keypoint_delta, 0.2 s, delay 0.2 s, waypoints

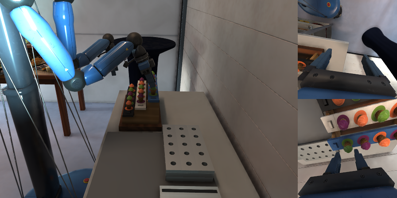R 23 397 1005, 39 92 -1, 1 0 100, 43. L -231 490 1450, 15 99 0, 1 0 100, 94. Base. Camera 638, 1 44 90, 100 -1 0

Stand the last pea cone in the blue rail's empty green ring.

R429500447502499500502499500 L500500500 B500500500
